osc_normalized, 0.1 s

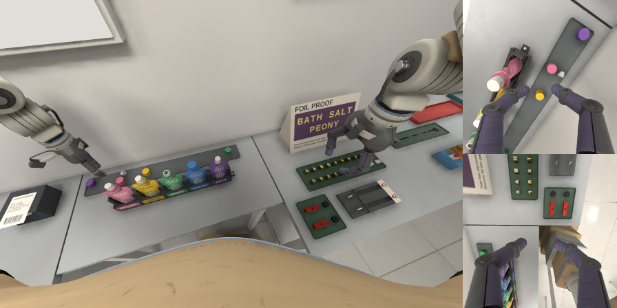R 308 -277 300, 0 0 -100, -96 -26 0, 41, tips 0 -29 146, 0 28 147. L 352 462 169, -1 -1 -100, 68 74 -1, 33, tips 0 26 146, 0 -24 146. Base. Head 0 55. Camera 89 1 643, 57 0 -82, 0 -100 0

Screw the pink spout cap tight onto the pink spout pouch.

[0.000, 0.000, 0.000, 0.000, 0.000, 0.000, 0.35, 0.000, 0.000, 0.000, 0.000, 0.000, 0.000, 0.038, 0.037, -0.131, 0.004, -0.005, 0.215, 0.37, 0.000, 0.000, 0.000, 0.000, 0.000, 0.000, 0.000, 0.000, 0.000, 0.000, 0.000]
